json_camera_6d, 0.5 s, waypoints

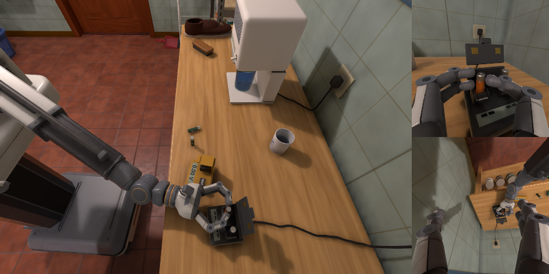R -304 123 213, 32 60 73, 15 -79 59, 126, tips 0 -75 146, 12 74 147, -12 74 147. L 67 195 503, 97 20 -12, -24 80 -55, 16, tips 0 17 128, 12 -17 130, -12 -17 130. Camera 589, 2 -56 -83
{"right": {"position": [-0.304, 0.123, 0.213], "rotation": [-0.936, 0.073, 0.345, 0.154, -0.794, 0.588], "gripper": 0.126, "thumb": [0.000, -0.075, 0.146], "index": [0.012, 0.074, 0.147], "middle": [-0.012, 0.074, 0.147]}, "left": {"position": [0.067, 0.195, 0.503], "rotation": [0.016, -0.561, -0.827, -0.235, 0.802, -0.549], "gripper": 0.016, "thumb": [0.000, 0.017, 0.128], "index": [0.012, -0.017, 0.130], "middle": [-0.012, -0.017, 0.130]}}

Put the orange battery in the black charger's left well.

{"right": {"position": [-0.304, 0.123, 0.213], "rotation": [-0.936, 0.073, 0.344, 0.154, -0.794, 0.588], "gripper": 0.126, "thumb": [0.000, -0.075, 0.146], "index": [0.012, 0.074, 0.147], "middle": [-0.012, 0.074, 0.147]}, "left": {"position": [0.044, 0.161, 0.464], "rotation": [0.016, -0.561, -0.827, -0.235, 0.802, -0.549], "gripper": 0.022, "thumb": [0.000, 0.022, 0.128], "index": [0.012, -0.021, 0.130], "middle": [-0.012, -0.021, 0.130]}}
